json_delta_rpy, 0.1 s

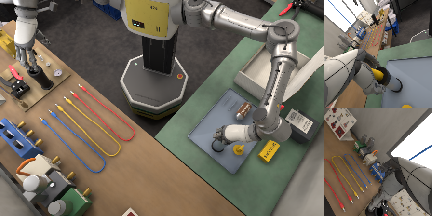R 541 -281 358, 0 0 -100, 100 0 0, 104, tips 9 -10 133, 25 112 135, 7 113 135, -11 113 131. L 573 505 161, 1 0 -100, -17 98 0, 50, tips 12 -11 134, 26 -78 135, 6 -77 135, -11 -46 60. Base. Camera 914 295 1057, -40 -9 -91, -29 96 3

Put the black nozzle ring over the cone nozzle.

{"left": {"position": {"x": -0.9, "y": -0.9, "z": 0.2}, "rotation": {"roll": 0.0, "pitch": 0.1, "yaw": -11.2}, "grip": 0.34}}
